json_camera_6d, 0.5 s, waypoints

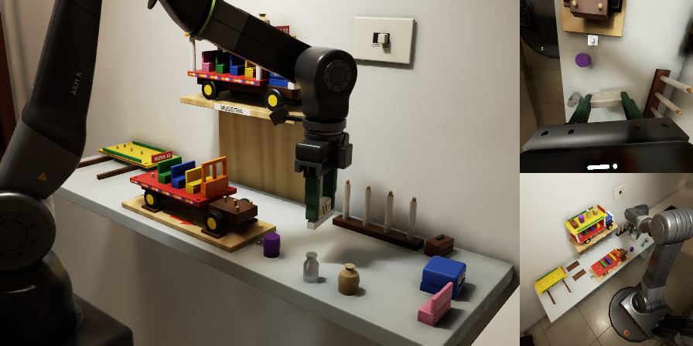R 102 57 891, 0 95 31, 52 -27 81, 53. Base. Camera 1222, 1 -95 -32
{"arm": {"position": [0.102, 0.057, 0.891], "rotation": [-0.856, -0.166, 0.490, 0.517, -0.265, 0.814], "gripper": 0.053}, "base": [0.000, 0.000, 0.000]}

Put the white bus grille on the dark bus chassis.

{"arm": {"position": [-0.004, 0.007, 0.928], "rotation": [-0.774, -0.205, 0.599, 0.633, -0.239, 0.736], "gripper": 0.043}, "base": [0.000, 0.000, 0.000]}
